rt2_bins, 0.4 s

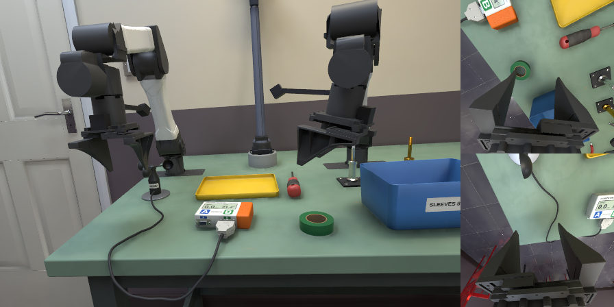R 395 -296 123, 5 1 -100, -2 100 1, 75. L 402 86 126, -9 -17 -98, -80 60 -3, 75. Camera 945 -21 264, -97 -9 -22, -8 99 -7

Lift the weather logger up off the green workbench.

0 128 128 128 128 128 128 0 139 76 105 119 135 185 0
